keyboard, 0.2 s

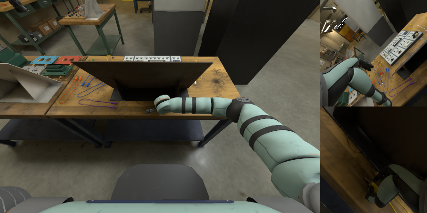R -2 562 383, -1 100 0, -6 0 100, 3, tips 15 27 90, 16 48 90, 5 38 53. L -356 74 312, 0 100 0, 0 0 -100, 81, tips 13 10 103, 18 -89 104, 3 -90 105. Base. Head 0 49. Camera 568, 0 81 58, 100 0 0

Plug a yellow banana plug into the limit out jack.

R> r15 s6 x2
